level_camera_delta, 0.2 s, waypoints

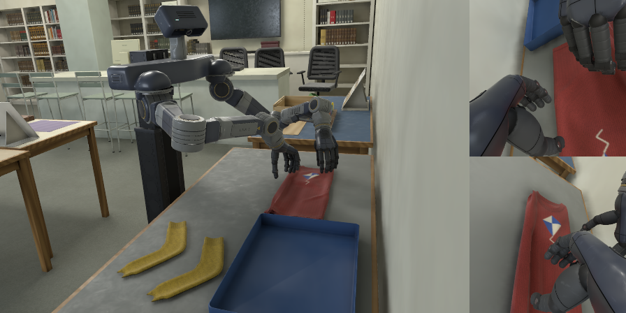R 149 501 1264, -1 100 0, 66 0 75, 56, tips 15 11 124, 21 82 125, 4 82 125, -13 83 122, -28 84 110. L 302 502 1303, 0 100 0, 0 0 100, 56, tips 15 -11 124, 21 -82 125, 4 -83 126, -13 -83 122, -28 -84 110. Base. Camera 599, -2 32 95, 100 5 0

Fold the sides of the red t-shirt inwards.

R508510518500485499499t500500500i500500500m500500500r500500500l500500500 L500509489500513500499i500500500m500500500r500500500l500500500 B500500500
